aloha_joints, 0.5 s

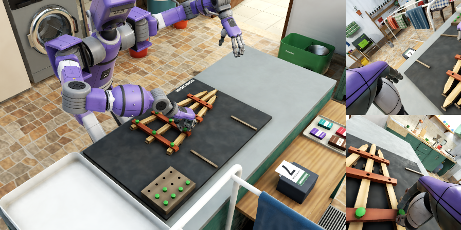R joints 132 33 -108 98 97 -36 1, 550 2 49, 1 5 -100, 48 87 5, 10, tips 15 33 124, 24 58 125, 6 58 125, -10 44 55. L joints 122 85 -59 106 94 -82 8, 472 388 229, 0 0 -100, -97 25 0, 96, tips 15 12 123, 21 -106 124, 4 -106 125, -13 -107 122. Torso joints 342. Base. Camera 1214 -783 1007, -52 55 -65, 73 68 0
[2.131, 1.481, -1.038, 1.850, 1.633, -1.439, 0.142, 1.00, 0.015, 0.012, 0.123, 0.021, -0.106, 0.124, 0.004, -0.106, 0.125, -0.013, -0.107, 0.122, 2.307, 0.582, -1.892, 1.704, 1.689, -0.634, 0.024, 0.10, 0.015, 0.033, 0.124, 0.024, 0.058, 0.125, 0.006, 0.058, 0.125, -0.010, 0.044, 0.055, 0.342, 0.000, 0.000, 0.000]

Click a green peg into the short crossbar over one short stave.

[2.133, 1.479, -1.036, 1.849, 1.634, -1.442, 0.142, 1.00, 0.015, 0.012, 0.123, 0.021, -0.106, 0.124, 0.004, -0.106, 0.125, -0.013, -0.107, 0.122, 2.367, 0.615, -1.870, 1.708, 1.735, -0.692, 0.019, 0.24, 0.015, 0.028, 0.124, 0.024, 0.065, 0.125, 0.006, 0.066, 0.125, -0.010, 0.040, 0.064, 0.341, 0.000, 0.000, 0.000]
